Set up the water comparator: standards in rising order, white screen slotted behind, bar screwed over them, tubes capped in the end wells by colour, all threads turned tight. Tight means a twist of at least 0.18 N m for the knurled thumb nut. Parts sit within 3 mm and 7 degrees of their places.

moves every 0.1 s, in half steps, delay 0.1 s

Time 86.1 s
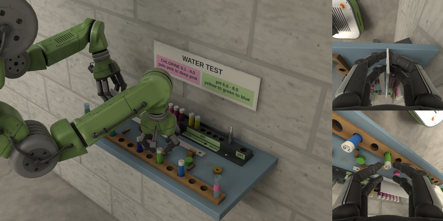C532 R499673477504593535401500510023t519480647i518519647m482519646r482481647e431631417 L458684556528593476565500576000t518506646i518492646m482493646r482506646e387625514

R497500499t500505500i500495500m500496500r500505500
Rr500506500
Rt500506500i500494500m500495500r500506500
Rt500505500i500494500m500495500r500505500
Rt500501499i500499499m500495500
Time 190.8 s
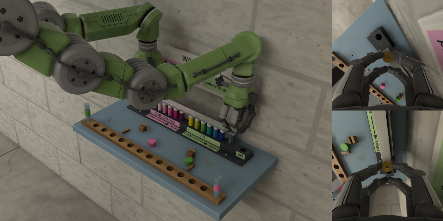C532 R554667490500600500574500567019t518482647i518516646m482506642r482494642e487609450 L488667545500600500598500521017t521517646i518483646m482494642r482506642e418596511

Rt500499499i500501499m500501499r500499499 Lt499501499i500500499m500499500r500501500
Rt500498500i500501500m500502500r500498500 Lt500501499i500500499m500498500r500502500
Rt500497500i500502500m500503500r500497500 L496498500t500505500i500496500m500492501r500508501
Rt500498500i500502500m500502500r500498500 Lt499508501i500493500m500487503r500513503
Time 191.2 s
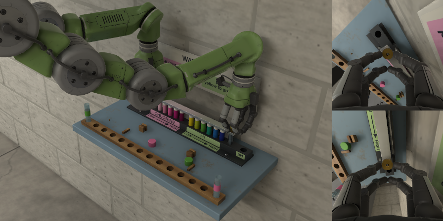C532 R554667489500600500574500567023t518480646i518519646m482508642r482492642e487609449 L488667543500600500598500520022t520519646i518481646m482492642r482508642e418596510

R494496501t500500499 L496496502t499506501m500487503r500513503
R496482500t500501500m500505502r500495502 L495480498t499502501i500497501m500490503r500510503
R495468493500498500500m500508503r500492503 L490462498r500506501
R492468477502484499500t500500501i500501500m500509504r500491504 L477456501502498499500m500496501r500504501
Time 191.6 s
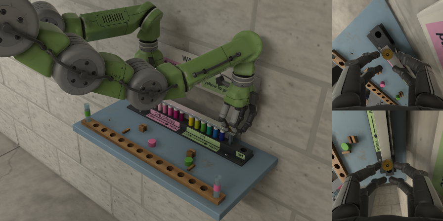C532 R554665489500600500574500567026t518479646i518521646m482512643r482488643e487609450 L488665544500600500598500520035t519525647i518474647m482478646r482522646e418596510

R484480459500468500500m500508503r500492503 L457460507500494500500i500501500
R479492437500448500500 L431470517500492500500
R476500419500434500500m500503501r500497501 L409482526500490500500
R472504410498426501500 L395490530498488501500
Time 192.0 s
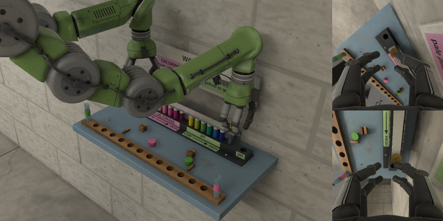C532 R552662479500600501553499585027t518479647i518522646m482520646r482480646e483616442 L478657546500600500597499524034t519525647i518475647m482475647r482525646e407600509

R469504409498424501500r500499500 L392490533499488503500
R468504409498424501500m500501500r500499500 L392490533499488503500
R468506409498422501500 L392492533501488502500
R468506411498424501500 L392492533501488502500
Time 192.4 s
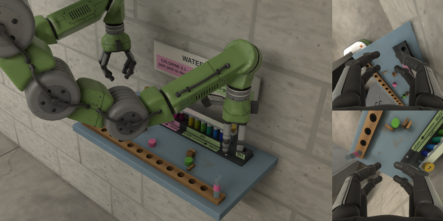C532 R546663460500600500501500600027t518479647i518522646m482521647r482478647e475622432 L456655553501600500595499533034t519525647i518475647m482475647r482525647e392604508

R468506416498428501500 L394492532499488503500
R473514433498444501500 L394490532499488503500
R480522454498460501500 L393492535499488503500
R491530478500480500500 L395492534499488503500
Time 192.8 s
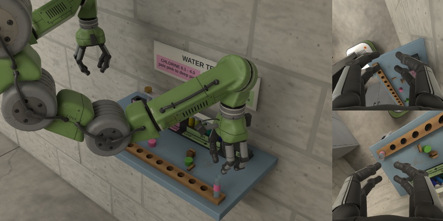C532 R540666445500600500457500590027t518479647i518522646m482522647r482478647e468625425 L435653559501600500591499541034t519525647i518475647m482475647r482525647e379606505

R495534493500492500500 L400492532501488502500
R498522501 L420494526501490502500
R498508501 L443496518498492501500
R497500499 L469498509
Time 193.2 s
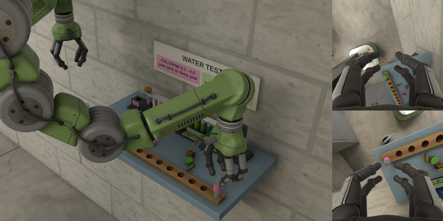C532 R540671443500600500451500587027t518479647i518522646m482522647r482478647e467627425 L417652565500600500588499547034t519525647i518475647m482475647r482525647e372605504

hold
L496500500501500502500
hold
hold
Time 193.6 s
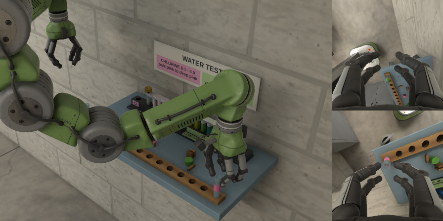C532 R540671443500600500451500587027t518479647i518522646m482522647r482478647e467627425 L415652566500600500587500549034t519525647i518475647m482475647r482525647e371605504

hold
R499498498 L499500498
L500500500
hold
hold
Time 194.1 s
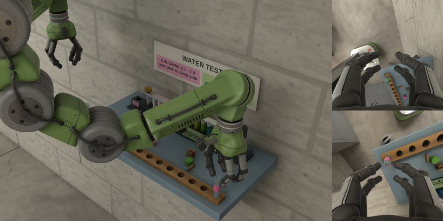C532 R540671443500600500451500587027t518479647i518522646m482522647r482478647e467627425 L415652566500600500587500549034t519525647i518475647m482475647r482525647e372605504

L497500499
hold
R497500499t501506499i500495500m500495500r500505500
R497502499i500489500m500489500r500511500
Rt500506500r500510500
Rt500505500i500495500m500495500r500505500
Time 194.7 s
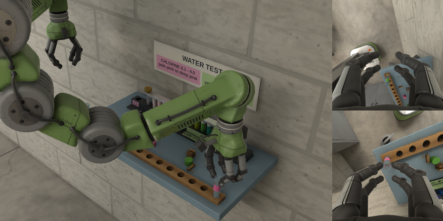C532 R540672443500600500451500587015t519483647i518515647m482514647r482486647e467627425 L415652566500600500587500549034t519525647i518475647m482475647r482525647e372605504

Rt500502499i500497499m500498499r500502499
Rt500507497i500491496m500493497r500507497
Rt500510495i500484493m500487494r500513494
Rt500511495i500483492m500487494r500513494
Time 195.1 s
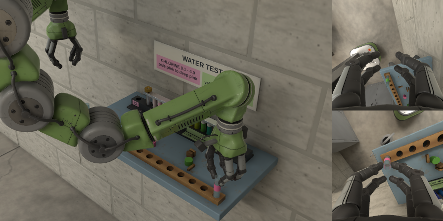C532 R540672443500600500451500587013t519485646i518514647m482509645r482491645e467627425 L415652566500600500587500549034t519525647i518475647m482475647r482525647e372605504

R497490499t500512495i500483492m500490495r500510495
R497472499i500483493m500491496r500509496
R495464504
R491470515500496500500
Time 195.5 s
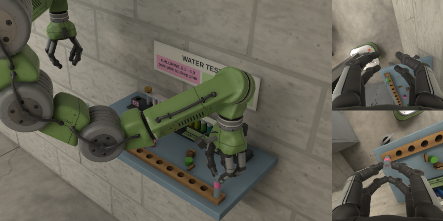C532 R540668443500600500451500587012t519485646i518514646m482506643r482494644e467626425 L415652566500600500587500549034t519525647i518475647m482475647r482525647e372605504

R477482534500490500500
R462490560500482500500
R451492578500476500500
R445492589500472500500
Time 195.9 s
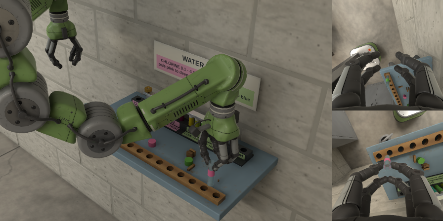C532 R533665454500600500442500581012t519485646i518514646m482506643r482494644e464625428 L415652566500600500587500549034t519525647i518475647m482475647r482525647e372605504

R442494592500470500500
R442494592501470502500
R442494592501470502500
R442494592501470502500
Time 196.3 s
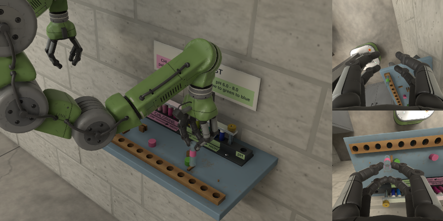C532 R523664471500600500427500569012t519485646i518514646m482506644r482494644e460625433 L415652566500600500587500549034t519525647i518475647m482475647r482525647e372605504

R442494592502470499500
R442494592502472499500
R441494591503472501500
R441492591501470502500
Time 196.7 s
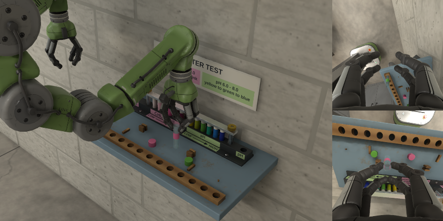C532 R509663493500600500413500550012t519485646i518514646m482506644r482494644e457624442 L415652566500600500587500549034t519525647i518475647m482475647r482525647e372605504

R441494591500470500500
R441494591502470499500
R440494589503472501500
R440492589503472501500
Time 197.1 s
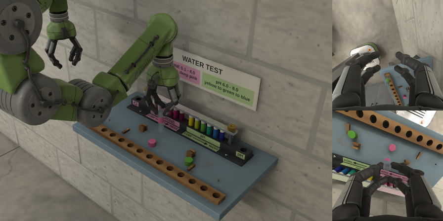C532 R497662513500600499405501530012t519485646i518514646m482506644r482494644e455622452 L415652566500600500587500549034t519525647i518475647m482475647r482525647e372605504

R441492591501470502500
R441494591500470500500
R440494589502470499500
R440494589503470501500
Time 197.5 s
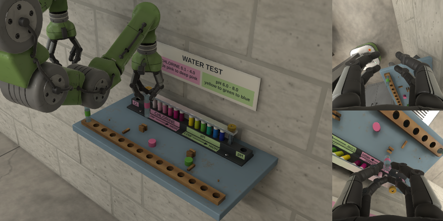C532 R485661532500600499400500509012t519485646i518514646m482506644r482494644e453617464 L415652566500600500587500549034t519525647i518475647m482475647r482525647e372605504

R445492591503470501500
R453494594503470501500
R471498591502470499500
R496502582502472499500
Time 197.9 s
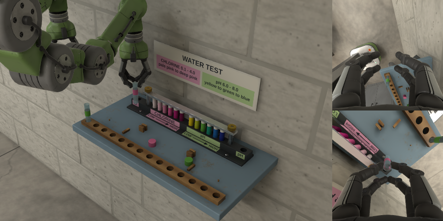C532 R475661552500600498401500487012t519485646i518514646m482506644r482494644e451606479 L415652566500600500587500549034t519525647i518475647m482475647r482525647e372605504

R512506562504478500500
R512512534504488500500
R509512511
R506506498502498499500
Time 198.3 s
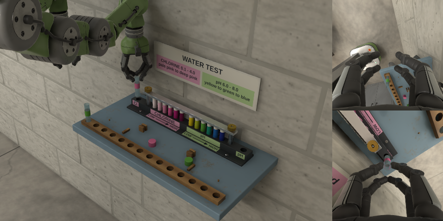C532 R476663561500600499403500476012t519485646i518514646m482506644r482494644e453595488 L415652566500600500587500549034t519525647i518475647m482475647r482525647e372605504

R502500495
R500498496
hold
hold
hold
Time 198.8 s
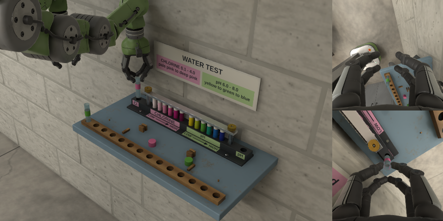C532 R477664561500600500403500476012t519485646i518514646m482506644r482494644e453595488 L415652566500600500587500549034t519525647i518475647m482475647r482525647e372605504

hold
R501496493
R502496490
hold
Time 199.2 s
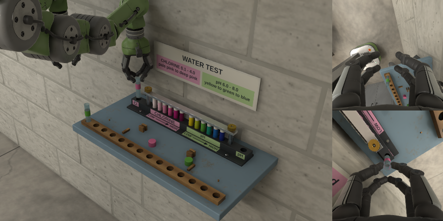C532 R477663561500600500403500476012t519485646i518514646m482506644r482494644e453596487 L415652566500600500587500549034t519525647i518475647m482475647r482525647e372605504

hold
hold
R500504496
R499510494
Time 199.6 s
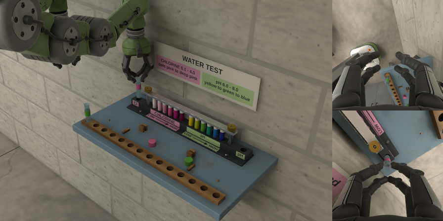C532 R477664561500600500403500476012t519485646i518514646m482506644r482494644e453596487 L415652566500600500587500549034t519525647i518475647m482475647r482525647e372605504

R499520492
R499526494
R500526496
R499526492
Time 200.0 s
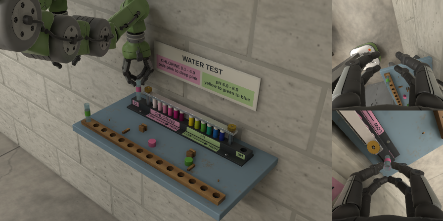C532 R477668560500600500403500476010t519487645i518513646m482506644r482494644e453596487 L414652566500600500587500549034t519525647i518475647m482475647r482525647e372605504

R499518494
Rt500505499i500492497m500490496r500510496
Rt500495503i500507504m500505503r500495503
R498496496t500496502i500504502m500502501r500498501
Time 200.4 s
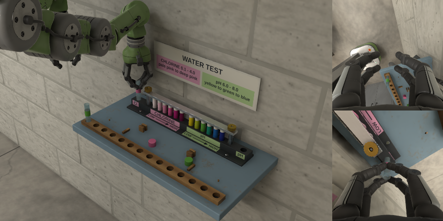C532 R477671560500600500403500476000t519492644i518505644m482506644r482494644e453596487 L415652566500600500587500549034t519525647i518475647m482475647r482525647e372605504

Rt500500501i500498500m500497499r500503499
Rt500499501i500504501m500503501r500497501
R500498496i500504502
R501498491500496500500t500499501m500504502
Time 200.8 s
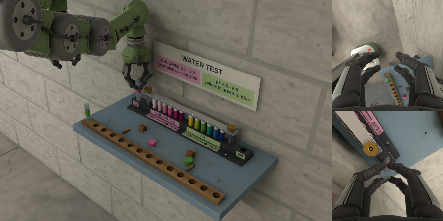C532 R477671560500600500403500476004t519489646i518509646m482509646r482491646e453596487 L415652566500600500587500549034t519525647i518475647m482475647r482525647e372605504

R501498487500490500500i500502501r500498501
R502496484500482500500
R504496485500476500500
R504496483500470500500
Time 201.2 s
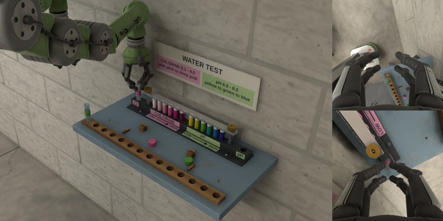C532 R478670558500600500407500465006t519489647i518511647m482511647r482489647e453599485 L415652566500600500587500549034t519525647i518475647m482475647r482525647e372605504

R502498484500468500500
R503498486500470500500
R502498488500476500500
R501498491501486502500
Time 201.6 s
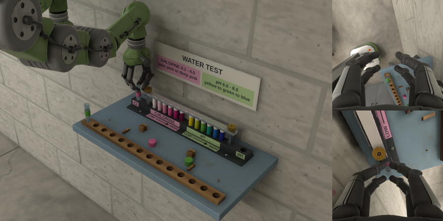C532 R478670556500600500415500447006t519489647i518511647m482511647r482489647e453602483 L415652566500600500587500549034t519525647i518475647m482475647r482525647e372605504

hold
hold
R498482496t500499500i500501500m500501500r500499500
R498464494500502500500t500494500i500506500m500506500r500493500
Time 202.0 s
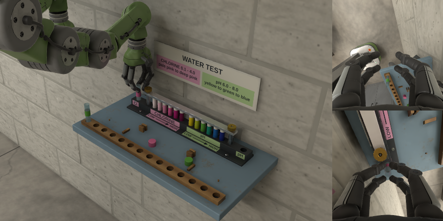C532 R478669556500600500417500444006t519489647i518511647m482511647r482489647e453602483 L415652566500600500587500549034t519525647i518475647m482475647r482525647e372605504

R487460490500510500500t500489500i500511500m500511500r500489500
R474470481500522500500
R453484468499538498500i500506500
R438496457500552500500
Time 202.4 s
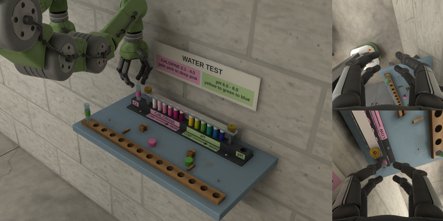C532 R473663553500600500410500457027t519478647i518521647m482521647r482479647e450607479 L415652566500600500587500549034t519525647i518475647m482475647r482525647e372605504

R426502449500564500500
R422504444498568501500
R419504443498570501500
R419504443498570501500
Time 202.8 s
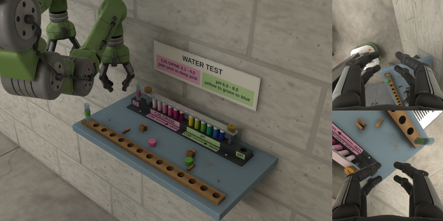C532 R457663542500600501400500503028t519478647i518522647m482522647r482478647e441618468 L415652566500600500587500549034t519525647i518475647m482475647r482525647e372605504

R421504443498568501500
R426504445499562503500
R442512455499550503500
R461522471498534501500
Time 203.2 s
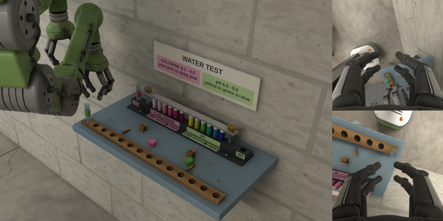C532 R443665532500600501411500545028t519478647i518522647m482522647r482478647e434625458 L415652566500600500587500549034t519525647i518475647m482475647r482525647e372605504

R480532485498518501500
R493534494
R499524498
R501508497
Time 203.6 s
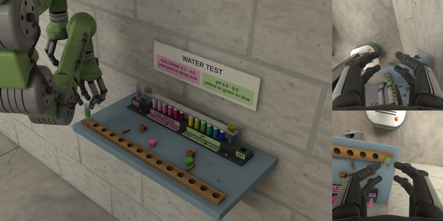C532 R440671530500600500415500552028t519478647i518522647m482522647r482478647e433628456 L415652566500600500587500549034t519525647i518475647m482475647r482525647e372605504

hold
hold
R501500497t500503500i500497500m500497500r500503500
R502502499t500509500i500491500m500491500r500508500
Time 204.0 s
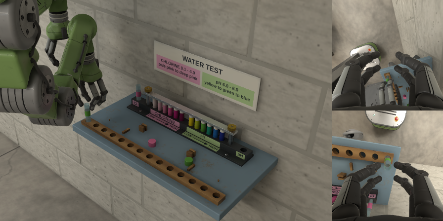C532 R440671530500600500414500552028t519478647i518522647m482522647r482478647e433629456 L415652566500600500587500549034t519525647i518475647m482475647r482525647e372605504

Rt500502499i500497499m500497499r500502499
Rt500505498i500491497m500491497r500508497
R499498498t500504500i500496500m500496500r500504500
R499498498t500503501r500503501
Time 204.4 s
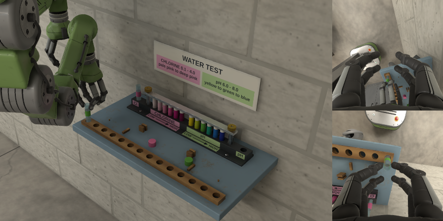C532 R441672530500600500414500552015t519484646i518515646m482513645r482486645e433629456 L415652566500600500587500549034t519525647i518475647m482475647r482525647e372605504

Rt500497501i500503501m500498502r500502502
R501496497t500502499i500497499m500499500r500501500
R501482497t500507497i500490496m500493497r500507497
R501466497t500513496i500483494m500486494r500513494
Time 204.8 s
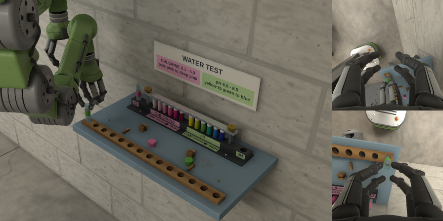C532 R441670530500600500414500552014t519485646i518515647m482511646r482488646e434628456 L415652566500600500587500549034t519525647i518475647m482475647r482525647e372605504

R508466494500502500500t500513495i500482492m500486493r500514493
R522476486500506500500r500509496
R550486474500512500500
R574492464500518500500m500492496
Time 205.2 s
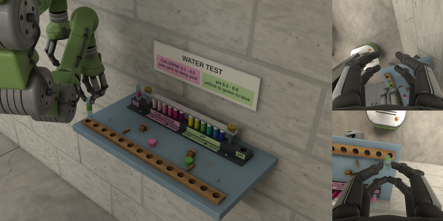C532 R446665528500600500417500555012t519486646i518514646m482505643r482493643e435627455 L414652566500600500587500549034t519525647i518475647m482475647r482525647e372605504

R590496457500524500500
R598496454500526500500
R599494453500526500500
R599494453499524498500
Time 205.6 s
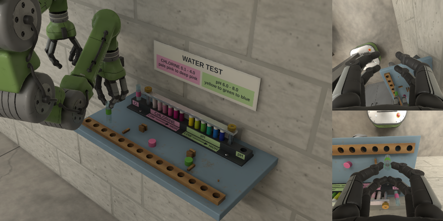C532 R465664519499600501428499569012t519486646i518514646m482505643r482493643e442627450 L415652566500600500587500549034t519525647i518475647m482475647r482525647e372605504

R598494454499524498500
R598494454499526498500
R599494453499526498500
R599494453499526498500
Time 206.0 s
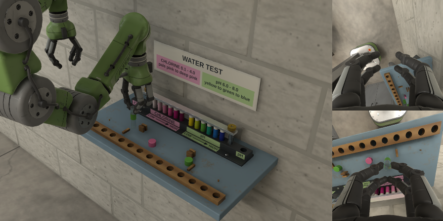C532 R486663510500600500442499581012t519486646i518514646m482505643r482493643e449627447 L415652566500600500587500549034t519525647i518475647m482475647r482525647e372605504

R599494451500526500500
R597494452500526500500
R595494453499524498500
R598494454499526498500
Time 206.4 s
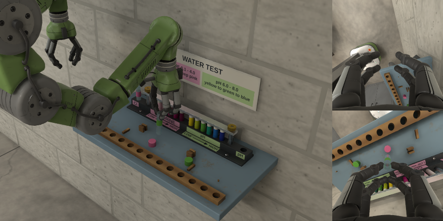C532 R507662501499600500457499591012t519486646i518514646m482505643r482493643e458625446 L415652566500600500587500549034t519525647i518475647m482475647r482525647e372605504

R597494452499526498500
R597492452499526498500
R597494452499526498500
R595494453499526498500
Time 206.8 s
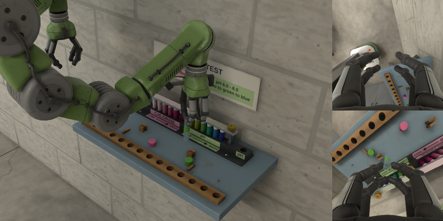C532 R528662491499600500475500597012t519486646i518514646m482505643r482493643e469621446 L415652566500600500587500549034t519525647i518475647m482475647r482525647e372605504

R595492453499526498500
R596492454501526497500
R598494460501526497500
R597496472499526498500
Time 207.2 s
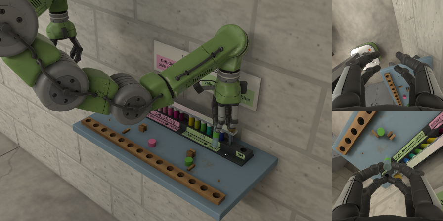C532 R548661482499600500494500600012t519486646i518514646m482505643r482493643e483614445 L415652566500600500587500549034t519525647i518475647m482475647r482525647e372605504

R587498495499524498500
R574504514501522497500e561416521
R545510520501516497500
R521512513
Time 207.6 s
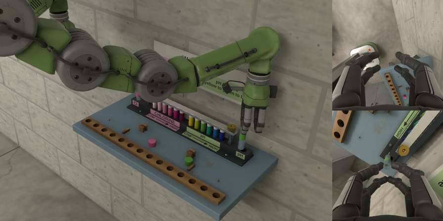C532 R564662483499600499510501600012t519486646i518514646m482505643r482493643e495599448 L415652566500600500587500549034t519525647i518475647m482475647r482525647e372605504

R502510506501502497500
hold
hold
hold
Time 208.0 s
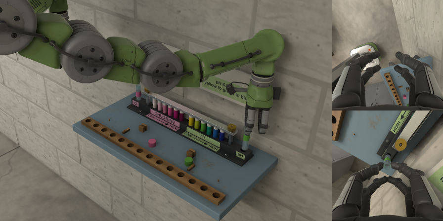C532 R565663483500600500511500599012t519486646i518514646m482505643r482493643e496598449 L415652566500600500587500549034t519525647i518475647m482475647r482525647e371605504

hold
hold
hold
R494498501
R492496501
